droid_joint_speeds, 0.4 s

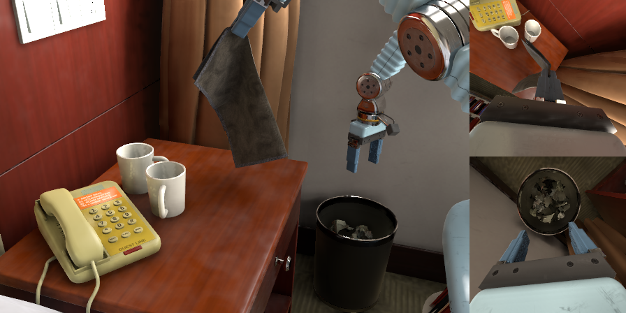R joints 29 27 -13 115 -22 28 15, 381 -472 440, 0 -1 -100, 58 82 -1, 80. L joints -43 61 11 24 -48 84 -109, 635 -150 840, 57 1 -82, 41 -87 27, 3. Torso joints 250. Camera 364 702 1007, 28 -85 -44, -95 -32 1

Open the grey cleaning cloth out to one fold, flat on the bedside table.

[0.00, 0.00, 0.00, 0.00, 0.00, 0.00, 0.00, 0.15, -0.03, -0.08, -0.09, 0.19, -0.04, -0.01, 0.40, 0.99, 0.000]
